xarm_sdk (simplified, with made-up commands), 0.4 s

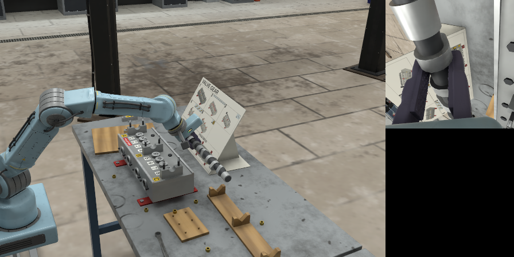R 659 -256 217, 58 -1 -82, -81 3 -58, 20. Base. Camera 71 -1447 922, 40 81 -43, 90 -44 1
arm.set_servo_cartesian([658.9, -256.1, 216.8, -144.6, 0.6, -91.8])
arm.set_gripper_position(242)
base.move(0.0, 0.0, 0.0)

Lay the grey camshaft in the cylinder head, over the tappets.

arm.set_servo_cartesian([628.9, -181.5, 247.9, -143.6, 0.3, -90.9])
arm.set_gripper_position(0)
base.move(0.0, 0.1, 0.0)
